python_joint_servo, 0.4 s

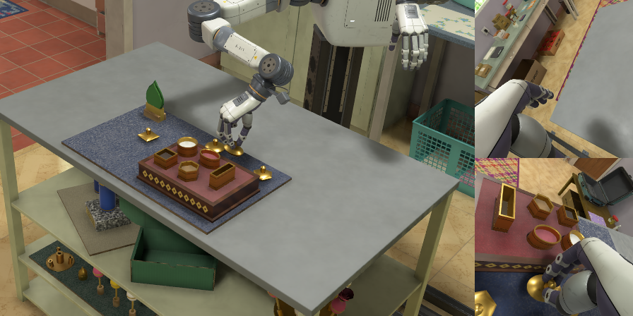R joints 68 66 -72 98 46 -101 108, 535 -482 85, 0 0 -100, 17 -99 0, 6, tips 14 35 124, 24 54 126, 6 56 125, -10 40 61, -21 39 55. L joints 120 17 -93 115 -99 88 -82, 450 -29 290, 0 0 -100, -100 0 0, 96, tips 15 12 123, 21 -106 124, 4 -106 125, -13 -107 122, -28 -104 102. Torso joints 646. Base. Camera 2106 -820 1087, -82 18 -55, 17 98 7
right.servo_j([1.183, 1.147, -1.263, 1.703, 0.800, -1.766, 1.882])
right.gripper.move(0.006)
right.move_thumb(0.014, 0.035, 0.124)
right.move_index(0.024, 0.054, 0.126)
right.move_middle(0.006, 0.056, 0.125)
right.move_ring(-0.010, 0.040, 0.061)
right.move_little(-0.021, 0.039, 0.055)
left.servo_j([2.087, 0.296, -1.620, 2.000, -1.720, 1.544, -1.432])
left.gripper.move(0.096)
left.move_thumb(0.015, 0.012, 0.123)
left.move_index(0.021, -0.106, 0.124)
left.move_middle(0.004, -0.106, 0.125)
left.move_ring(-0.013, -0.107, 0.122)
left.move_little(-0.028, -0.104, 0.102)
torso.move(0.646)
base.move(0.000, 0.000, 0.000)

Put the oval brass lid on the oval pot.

right.servo_j([1.301, 1.174, -1.255, 1.553, 0.819, -1.630, 1.536])
right.gripper.move(0.000)
right.move_thumb(0.017, 0.053, 0.118)
right.move_index(0.021, 0.044, 0.122)
right.move_middle(0.006, 0.049, 0.122)
right.move_ring(-0.010, 0.041, 0.058)
right.move_little(-0.021, 0.040, 0.052)
left.servo_j([2.086, 0.296, -1.620, 2.000, -1.721, 1.543, -1.432])
